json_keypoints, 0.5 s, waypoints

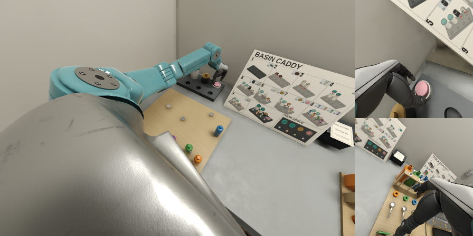R 461 -371 201, 1 0 -100, 100 0 1, 96, tips 15 -12 123, 21 106 124, 4 106 125. L 655 419 65, 0 1 -100, -100 1 0, 33, tips 15 -14 124, 15 -79 125, 7 -44 74. Base. Camera 106 59 537, 32 47 -82, 83 -56 0
{"right": {"points": [460.0, -370.3, 321.4, 403.1, -370.8, 200.8, 519.1, -370.7, 201.9], "thumb": [15.0, -12.0, 123.1], "index": [21.2, 105.6, 124.3], "middle": [4.0, 106.3, 125.3]}, "left": {"points": [654.9, 418.6, 184.8, 629.1, 419.6, 64.7, 681.7, 419.2, 64.9], "thumb": [15.3, -13.7, 124.5], "index": [14.9, -79.1, 125.3], "middle": [6.5, -43.6, 73.8]}, "base": [0.0, 0.0, 0.000]}

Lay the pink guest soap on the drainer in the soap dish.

{"right": {"points": [460.0, -370.3, 321.7, 403.1, -370.8, 201.1, 519.1, -370.7, 202.2]}, "left": {"points": [654.9, 418.8, 190.4, 629.5, 419.8, 70.4, 680.9, 419.4, 70.5], "thumb": [32.3, -23.7, 123.5], "index": [15.4, -90.6, 124.3], "middle": [6.0, -43.1, 82.2]}}
